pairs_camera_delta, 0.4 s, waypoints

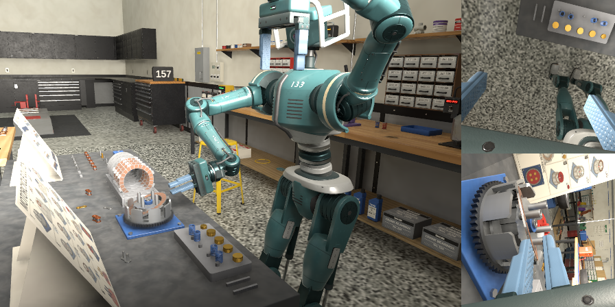R -179 108 1135, -86 34 -38, -21 -92 -34, 12. L 103 -184 745, -1 97 23, -46 -21 86, 110. Base. Camera 1355, 1 -97 -23

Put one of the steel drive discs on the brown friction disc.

R: position x=-19 y=-2 z=-10 rotation rx=+0.0 ry=+0.0 rz=+0.1 | L: position x=+0 y=+0 z=+0
